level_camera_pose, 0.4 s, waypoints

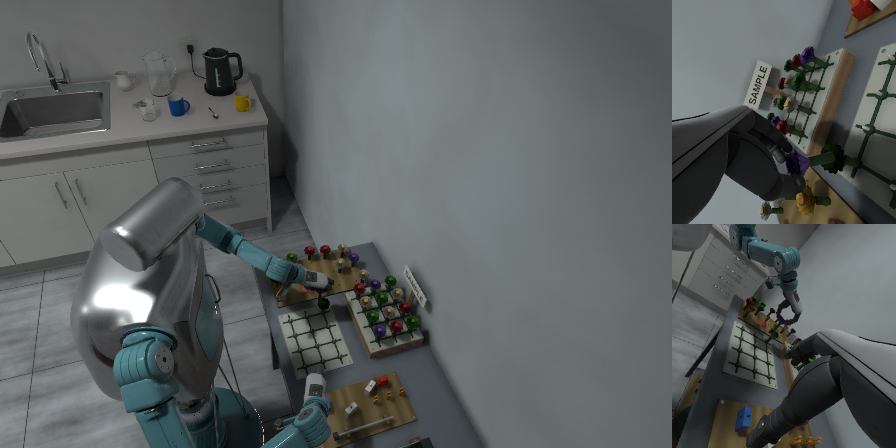R 16 1231 567, 3 97 26, 10 -26 96, 96, tips 15 -12 123, 21 106 124, 4 106 125. L 28 1288 975, 16 91 38, -99 16 4, 30, tips 15 -22 124, 21 -69 125, 5 -63 125. Base. Camera 1424, 5 70 71, 100 -6 0
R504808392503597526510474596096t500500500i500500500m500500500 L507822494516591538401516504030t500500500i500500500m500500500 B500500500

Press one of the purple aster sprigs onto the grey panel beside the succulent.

L500824489530575558408508538015t500496499i500502500m500501500
